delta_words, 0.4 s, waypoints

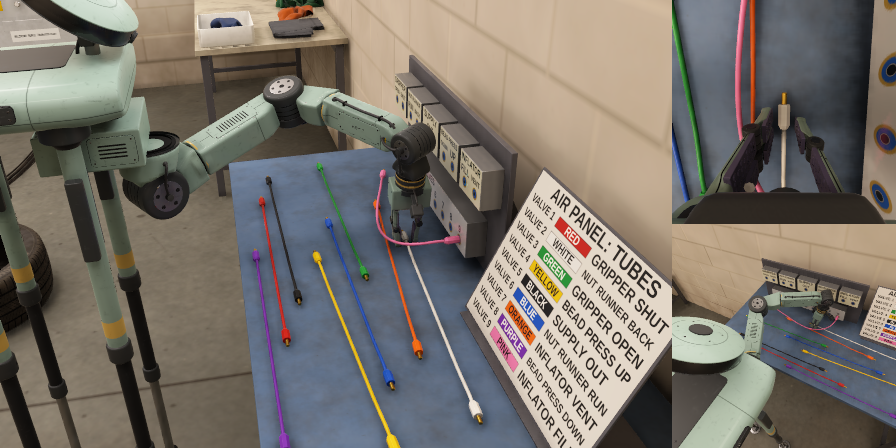R 128 777 1336, -3 98 21, 99 1 12, 28. Base. Camera 800, -2 49 87, 100 4 0

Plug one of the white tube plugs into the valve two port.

R down 2 away 1 tipaway 0 close 28 B500500500
